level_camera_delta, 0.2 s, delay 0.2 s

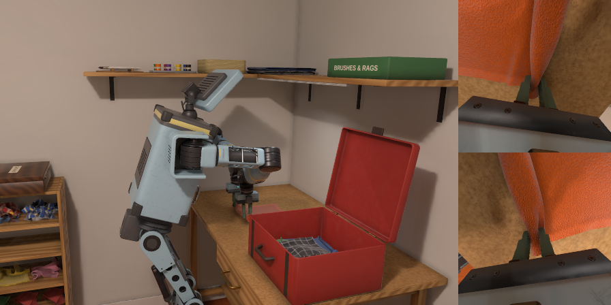R 103 730 1908, 4 100 0, 96 -4 26, 19. L 54 731 2081, 3 100 0, -96 3 -27, 17. Base. Camera 767, 0 21 98, 100 -2 0

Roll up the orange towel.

R484499496500500500499 L482499495500500499499 B500500500
